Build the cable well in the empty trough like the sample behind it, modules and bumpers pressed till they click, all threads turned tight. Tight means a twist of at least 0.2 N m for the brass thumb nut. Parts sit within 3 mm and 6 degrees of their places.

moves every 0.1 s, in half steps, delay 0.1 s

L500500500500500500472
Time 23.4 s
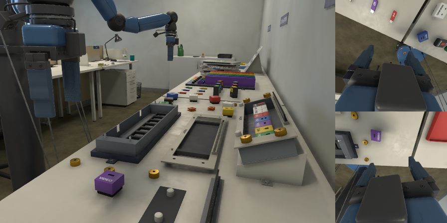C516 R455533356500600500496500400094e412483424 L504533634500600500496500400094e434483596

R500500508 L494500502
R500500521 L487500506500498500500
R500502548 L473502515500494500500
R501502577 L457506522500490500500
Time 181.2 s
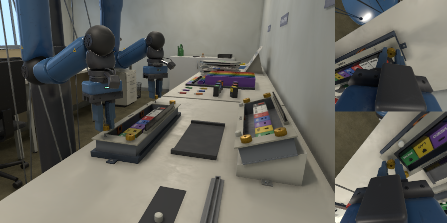C516 R458565416500600500573500568024e396530460 L488564517500600500579500561024e429529566

R498514501 L500514500
R498514501 L498514501
R500512500 L498514501
R502508499
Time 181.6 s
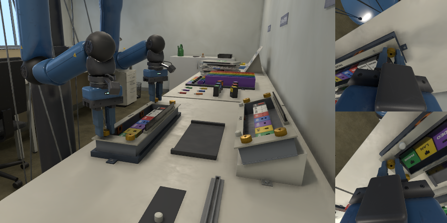C516 R458568416500600500573500568024e395530460 L488567517500600500579500562024e429529566

hold
hold
R500502500500548500500 L500502500500550500500
R500502500500596500500 L500502500500598500500
R500502500500612500500 L500502500500612500500
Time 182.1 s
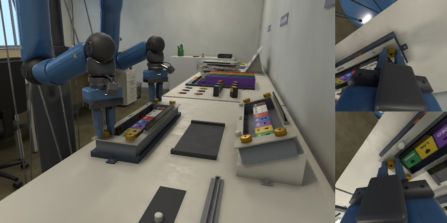C516 R458568416500600500583500556024e395530461 L488568517500600500587500549024e429529567

R500502500500614500500 L500502500500614500500
R500502500500614500500 L500502500500614500500
R503502500500614500500 L500502500500614500500
R503502500500614500500 L500502500500614500500
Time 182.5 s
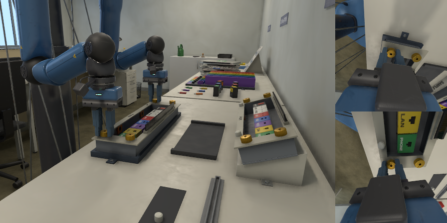C516 R458569416500600500597500474024e395530461 L488568517500600500594500465024e428529567

R503502500500614500500 L500502500500614500500
R503502500500614500500 L502502499500614500500
R503502500500616500500 L502502499500614500500
R502502499500616500500 L502502499500614500500
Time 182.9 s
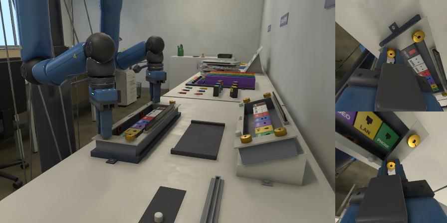C516 R458569416500600500543500410024e395530461 L488568517500600500534500406024e428529567

R502502499500614500500 L502502499500616500500
R503502498500614500500 L502502499500616500500
R503502498500614500500 L500502497500614500500
R503502498500614500500 L500502497500614500500
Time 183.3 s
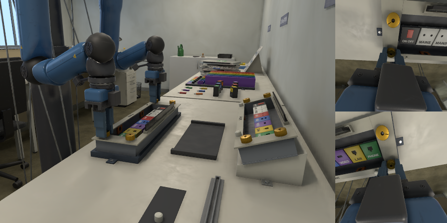C516 R458569416500600500458500409024e395530461 L488568517500600500450500413024e428529567

R503502498500614500500 L500502497500614500500
R503502498500614500500 L500502497500614500500
R503502498500614500500 L500502497500614500500
R500502497500616500500 L499502496500616500500
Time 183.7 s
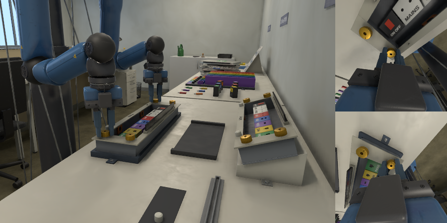C516 R458569416500600500404500473024e395530461 L488568517500600500402500482024e428529567

R500502497500616500500 L499502496500616500500
R500502497500614500500 L499502496500614500500
R500502497500614500500 L499502496500614500500
R500502497500614500500 L498502497500614500500
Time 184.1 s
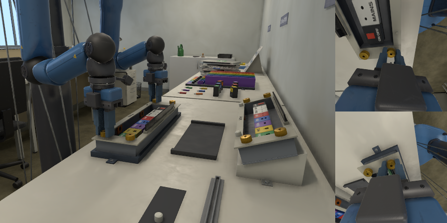C516 R458569416500600500412500548024e395530461 L488568517500600500417500555024e428529567

R500502497500614500500 L498502497500614500500
R499502498500614500500 L498502497501616502500
R499502498501610502510 L498502497501612502510
R499502498501588502500 L499502498500588500500
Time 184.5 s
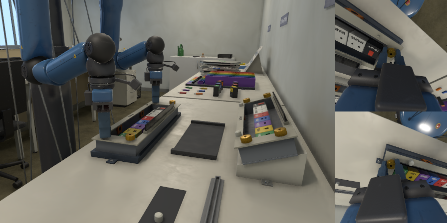C516 R458569416500600500480500598024e395530461 L488568517501600500488500599024e428529567

R499502498500562500500 L497502500498562501500
R500502500500532500500 L497502500501532502500
L497502500501510502500
hold
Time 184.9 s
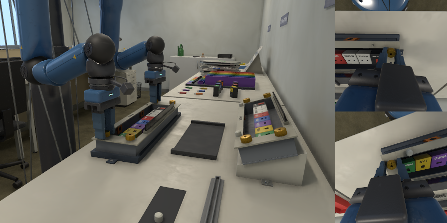C516 R458569416500600500539500592034e395530461 L488568517501600500546499589024e428529567

R500500500500500500500
hold
hold
hold
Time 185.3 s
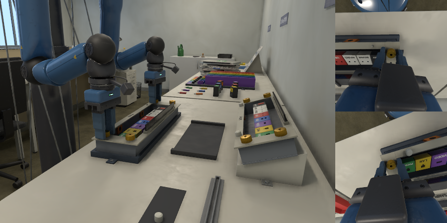C516 R458569416500600500539500592034e395530461 L488569517500600500547500588034e428529567

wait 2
R497486500 L500488500
R501472494 L501474502499498498500
R517468473498500497500 L509468513498482497500
R533474446496500495500 L521470529496462495500
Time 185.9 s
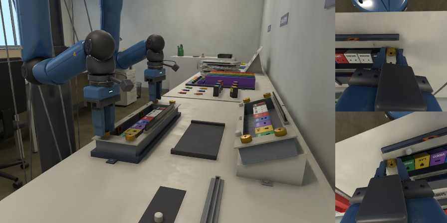C516 R458566416500600500539500592034e396530460 L488566517500600500546500589034e429529566

R548492420499500498500 L534484547499438498500
R558508400502500503500 L543498562498418501500
R563516389502500506500 L548504569500408503500
R564516388500500503500 L547506570501406502500
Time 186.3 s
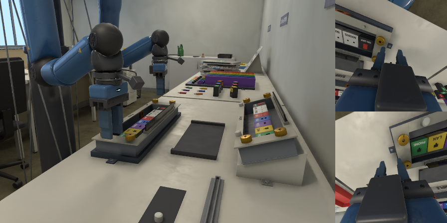C516 R468564399501600500539500592034e410530449 L495562527502600498502502600034e427529564

R564516388 L548506572501406502500
R563516389 L548506572500406500500
R564516391 L548506572501406502500
R563516394 L548506572501408502500
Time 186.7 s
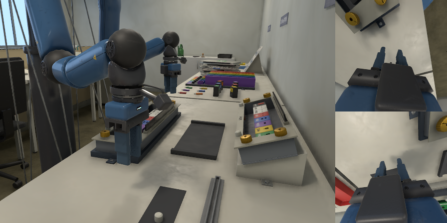C516 R482568374499600501539500592034e427523430 L505563543501600499435502576034e430530558

R557514401 L548506572501408502500
R548510417 L548506572501406502500
R535508442 L548504572501406502500
R521504467 L545504568503410500500
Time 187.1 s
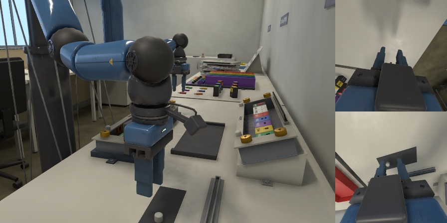C516 R495571352499600501539500592034e442508411 L516565559500600499401500515034e439530556

R509502486 L539504560503422500500
L531504549500436500500
L522502533500456500500
L514500519502474499500
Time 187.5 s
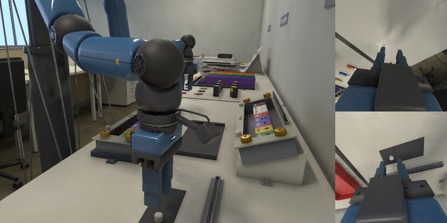C516 R497572348500600500539500592034e445503407 L525566572500600499410499456034e449530558

L506500508502488499500
hold
hold
R500508500
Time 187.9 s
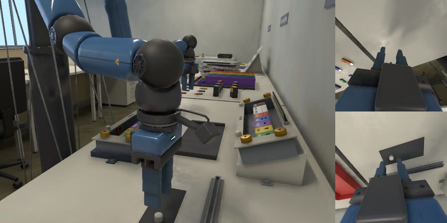C516 R497572348500600500539500592034e445503407 L526566575500600500417500445034e451530558

R501520502
R501534502
R502542499500500500490
R502536499
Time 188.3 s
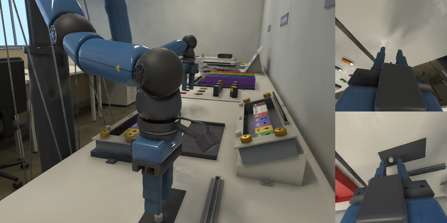C516 R498576348500600500539500592034e446502407 L526566575500600500416500445034e451530558

R500524500
R500510500
hold
hold
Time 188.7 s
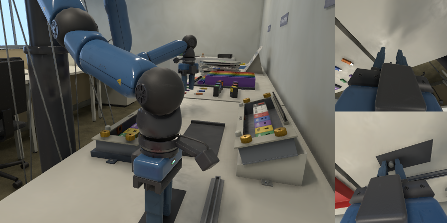C516 R498582348500600500539500592024e447500405 L526566574500600500416500445034e451530558

R500500500500500500486
hold
hold
hold
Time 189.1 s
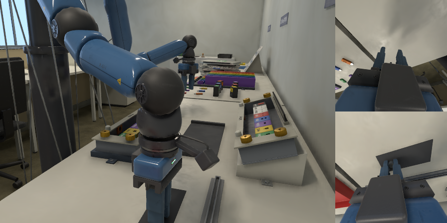C516 R498582348500600500539500592014e447499405 L526566575500600500416500445034e451530558

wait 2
R500486500500472500500
R500470500500446500500
R499444508500438500500
R497426522500438500500
